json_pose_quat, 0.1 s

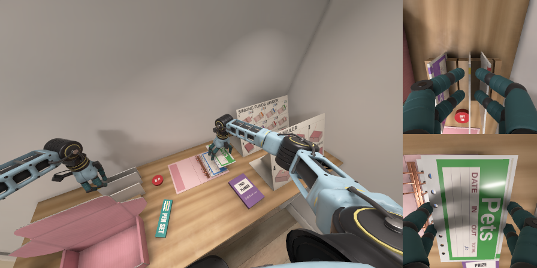R 566 -293 876, 0 0 -100, 8 -100 0, 100, tips 19 -58 132, 19 58 132, -19 58 132, -19 -58 132. L 539 292 937, 0 0 -100, 99 17 0, 14, tips 18 15 131, 19 -15 131, -19 -15 131, -19 15 131. Base. Camera 133 -28 1484, 69 -24 -68, -33 -94 0
{"right": {"position": [0.566, -0.293, 0.876], "rotation": [0.000, -0.999, -0.042, -0.001], "gripper": 0.100, "thumb": [0.019, -0.058, 0.132], "index": [0.019, 0.058, 0.132], "middle": [-0.019, 0.058, 0.132], "ring": [-0.019, -0.058, 0.132]}, "left": {"position": [0.539, 0.292, 0.937], "rotation": [0.001, -0.644, -0.765, -0.001], "gripper": 0.014, "thumb": [0.018, 0.015, 0.131], "index": [0.019, -0.015, 0.131], "middle": [-0.019, -0.015, 0.131], "ring": [-0.019, 0.015, 0.131]}, "base": [0.000, 0.000, 0.000]}

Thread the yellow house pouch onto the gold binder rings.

{"right": {"position": [0.566, -0.266, 0.858], "rotation": [-0.002, -0.999, -0.047, 0.005], "gripper": 0.085, "thumb": [0.019, -0.045, 0.134], "index": [0.019, 0.037, 0.135], "middle": [-0.019, 0.038, 0.135], "ring": [-0.019, -0.037, 0.135]}, "left": {"position": [0.538, 0.292, 0.921]}}
